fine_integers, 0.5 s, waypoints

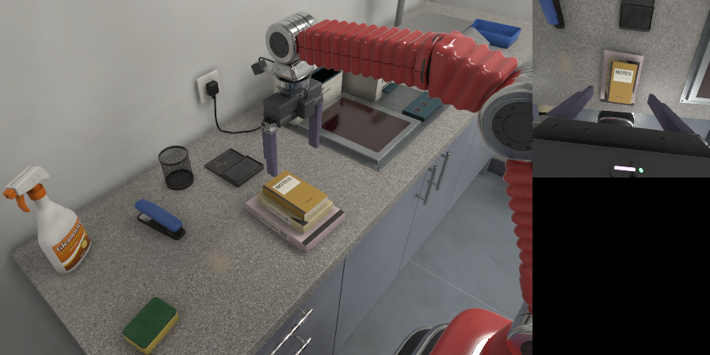R 592 -1 1105, 0 0 -100, -5 -100 0, 128. Camera 128 548 1677, 53 -53 -66, -73 -68 -5
59199,-102,110476,31402,-737,18,12776

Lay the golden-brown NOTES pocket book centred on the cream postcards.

59238,-114,112464,31402,-734,7,12776
